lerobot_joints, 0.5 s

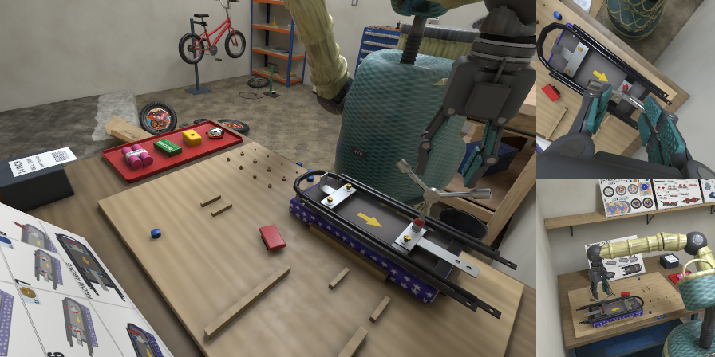R joints 137 -5 79 83 -42 -84 57, 529 328 207, -1 0 -100, -41 91 0, 54. Torso joints 403. Camera 978 428 415, -55 -62 -56, -77 64 5
{"j1.pos": 136.7, "j2.pos": -4.9, "j3.pos": 79.2, "j4.pos": 83.2, "j5.pos": -41.5, "j6.pos": -84.3, "j7.pos": 56.8, "grip.pos": 48, "t1.pos": 403.0}

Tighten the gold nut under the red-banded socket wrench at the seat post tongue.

{"j1.pos": 126.6, "j2.pos": -4.0, "j3.pos": 90.2, "j4.pos": 83.2, "j5.pos": -52.7, "j6.pos": -92.1, "j7.pos": 1.0, "grip.pos": 48, "t1.pos": 403.6}
